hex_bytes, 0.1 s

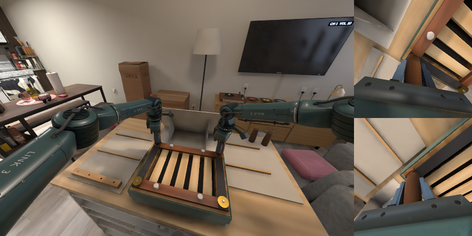R 217 435 429, 1 100 -1, -64 0 -77, 35. L -110 433 506, 0 100 1, 11 1 -99, 35. Base. Camera 582, 0 52 86, 100 0 0

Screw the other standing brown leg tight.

80080180080D7FF6B1BB5800800800800800800FFF800800800
